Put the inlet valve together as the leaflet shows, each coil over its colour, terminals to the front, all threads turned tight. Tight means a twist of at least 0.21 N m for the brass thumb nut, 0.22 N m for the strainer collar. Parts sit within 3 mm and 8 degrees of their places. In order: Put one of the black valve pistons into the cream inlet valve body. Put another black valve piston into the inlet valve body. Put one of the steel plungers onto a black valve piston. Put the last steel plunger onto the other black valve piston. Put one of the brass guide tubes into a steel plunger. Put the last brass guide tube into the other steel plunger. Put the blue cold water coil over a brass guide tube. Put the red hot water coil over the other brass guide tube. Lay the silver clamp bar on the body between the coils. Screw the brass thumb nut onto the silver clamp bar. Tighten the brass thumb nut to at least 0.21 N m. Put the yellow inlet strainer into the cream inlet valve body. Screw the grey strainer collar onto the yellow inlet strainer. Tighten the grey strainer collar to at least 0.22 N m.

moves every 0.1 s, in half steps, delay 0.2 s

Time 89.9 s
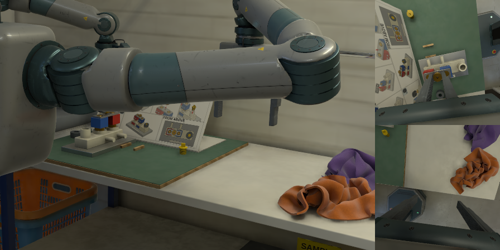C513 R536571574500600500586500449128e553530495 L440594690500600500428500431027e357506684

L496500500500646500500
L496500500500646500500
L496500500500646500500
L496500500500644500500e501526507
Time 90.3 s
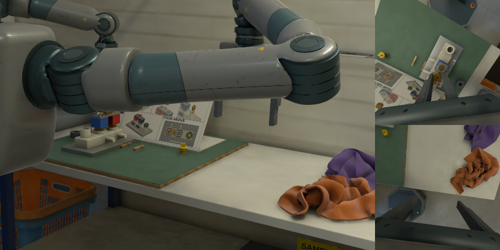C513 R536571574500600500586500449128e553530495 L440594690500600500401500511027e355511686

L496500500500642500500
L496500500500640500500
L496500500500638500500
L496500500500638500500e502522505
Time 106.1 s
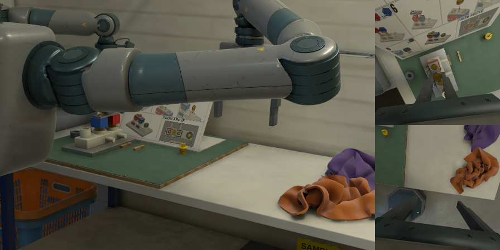C513 R536571574500600500586500449128e553530495 L439594690500600500550500413027e354527690

hold
hold
hold
hold
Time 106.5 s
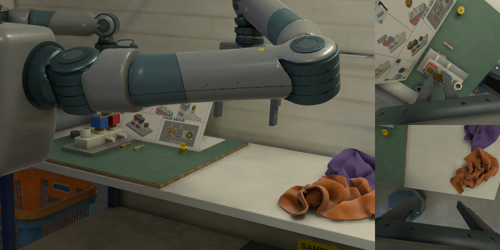C513 R536571574500600500586500449128e553530495 L439594690500600500521500402027e354528690

L498500499500500500511
hold
L498498499
hold
L497496498501492498500
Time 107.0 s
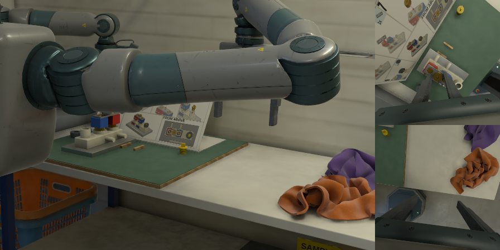C513 R536571574500600500586500449128e553530495 L439595690500600500520500402038e354528690

L497498498501454498500
L498498499500408500500
L498498499498376499500e501488498
L498498499498364499500
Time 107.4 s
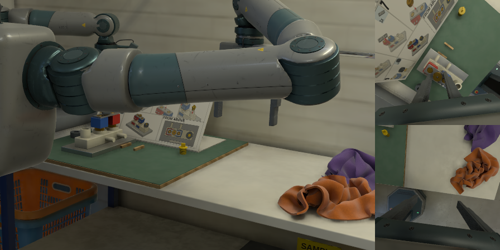C513 R536571574500600500586500449128e553530495 L439594690500600500543500410038e354528690

L496498500500362500500
L498498499500360500500
L498498499500360500500e504486497
L498498499500360500500
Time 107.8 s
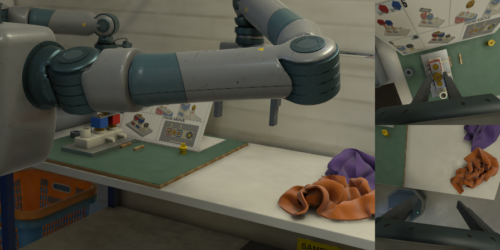C513 R536571574500600500586500449128e553530495 L439594690500600500595500470038e354526690

L498498499500362500500
L498498499500362500500
L497498501501362498500e502484497
L497498501501360498500
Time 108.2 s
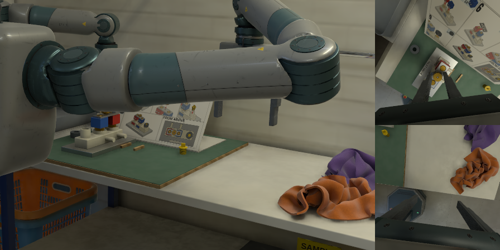C513 R536571574500600500586500449128e553530495 L439594690499600500586501551038e355523689

L497498498500360500500
L497498498500360500500e505482496
L498498499500362500500
L498498499501362498500
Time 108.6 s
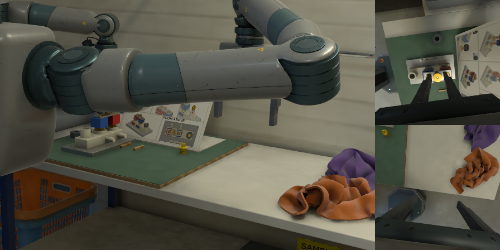C513 R536571574500600500586500449128e553530495 L439594690500600500529500596038e355520689

L498498499501362498500
L497498498501360498500e503478495
L496498500500360500500
L498498499500360500500
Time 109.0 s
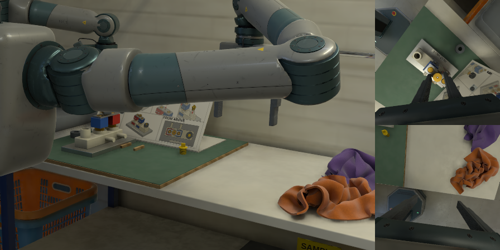C513 R536571574500600500586500449128e553530495 L439594690500600500440500580038e355517688

L498498499500360500500
L498498499500358500500e509476491
L497498501500356500500
L497498501500356500500
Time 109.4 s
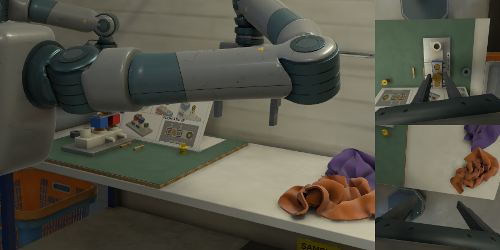C513 R536571574500600500586500449128e553530495 L439595690500600500400500508038e355513687

L498498499500354500500
L497498498500354500500e510472490
L497498498500362500462
L496498500500404500500
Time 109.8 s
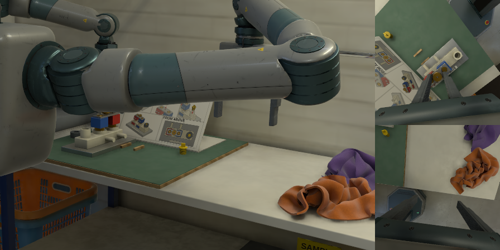C513 R536571574500600500586500449128e553530495 L439594690500600500423500437038e357508685

L498498499500450500500
hold
hold
hold
